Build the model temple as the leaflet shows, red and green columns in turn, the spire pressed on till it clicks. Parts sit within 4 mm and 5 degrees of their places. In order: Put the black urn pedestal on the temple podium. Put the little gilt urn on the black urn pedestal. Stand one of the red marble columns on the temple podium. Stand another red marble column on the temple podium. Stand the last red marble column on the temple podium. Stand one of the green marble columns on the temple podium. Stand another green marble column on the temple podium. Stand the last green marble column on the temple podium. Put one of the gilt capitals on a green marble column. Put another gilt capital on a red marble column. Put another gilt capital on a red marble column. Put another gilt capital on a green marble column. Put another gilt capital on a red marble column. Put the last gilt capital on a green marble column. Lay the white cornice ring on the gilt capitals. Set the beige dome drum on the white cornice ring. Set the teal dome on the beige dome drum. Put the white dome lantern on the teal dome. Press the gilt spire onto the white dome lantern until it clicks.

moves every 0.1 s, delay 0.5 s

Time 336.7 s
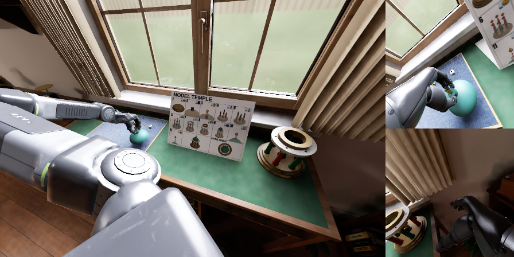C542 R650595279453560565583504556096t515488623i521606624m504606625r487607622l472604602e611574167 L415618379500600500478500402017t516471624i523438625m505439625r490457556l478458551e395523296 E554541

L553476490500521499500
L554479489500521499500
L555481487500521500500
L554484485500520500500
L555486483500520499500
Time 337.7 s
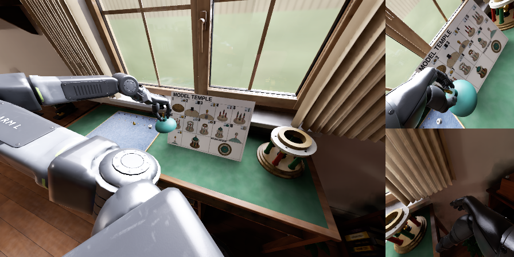C542 R650595279453560565583504556096t515488623i521606624m504606625r487607622l472604602e611574167 L463592371500600500426500433017t515471624i523438625m505439625r490457556l478458551e394524298 E554541

L554492480500517499500
L555491480500511499500
L555491479
L556491479500501499500t499483495
L556491480500501499500
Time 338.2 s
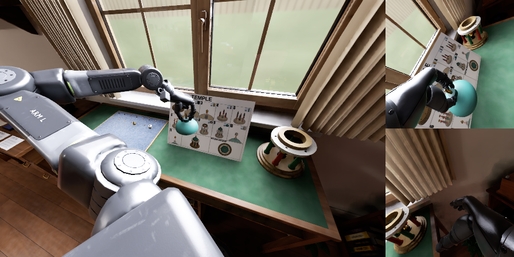C542 R650595279453560565583504556096t515488623i521606624m504606625r487607622l472604602e611574167 L490587361500600500407500463017t515471624i523438625m505439625r490457556l478458551e399529314 E554541

L556492482500502500500e568567547
L557492483e581565539
L559492484e584549528
L558494485501501500500e580532517
L558493487501502499500
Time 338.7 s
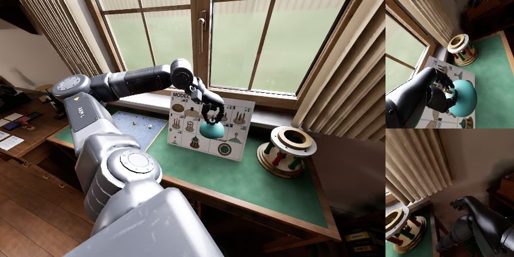C542 R650595279453560565583504556096t515488623i521606624m504606625r487607622l472604602e611574167 L518583351501600500403501476017t515471624i523438625m505439625r490457556l478458551e415543337 E554541

L558494489
L559495493500502499500
L559497496
L559498499501502499500
L557499501501502499500
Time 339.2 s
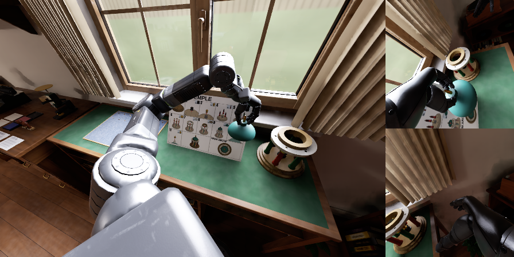C542 R650595278453560565583504556096t515488623i521606624m504606625r487607622l472604602e610573167 L547580344500600500402500478017t514471624i523438625m505439625r490457556l478458551e453569354 E554541

L555500503501502499500
L550502504
L542505503500501499500
L531508503
L520512502t502483495
